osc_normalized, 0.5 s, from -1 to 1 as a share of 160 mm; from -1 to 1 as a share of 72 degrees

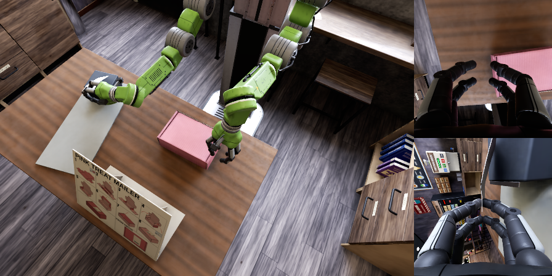R 614 -470 133, 14 -93 -34, -5 34 -94, 0, tips 18 -7 146, 18 4 146, -18 5 146, -18 -5 146. L 616 151 179, 21 -3 -98, -17 -99 -1, 24, tips 18 20 147, 18 -20 147, -18 -20 146, -18 20 147. Base. Camera 913 230 880, -42 -19 -89, -47 88 3

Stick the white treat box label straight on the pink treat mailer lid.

[-0.064, 0.331, 0.225, 0.120, -0.134, -0.162, 1.00, 0.000, 0.000, 0.000, 0.000, 0.000, 0.000, 0.000, 0.000, 0.000, 0.000, 0.000, 0.000, -0.002, 0.001, 0.001, 0.000, 0.000, 0.000, 0.61, 0.000, 0.000, 0.000, 0.000, 0.000, 0.000, 0.000, 0.000, 0.000, 0.000, 0.000, 0.000, 0.000, 0.000, 0.000]
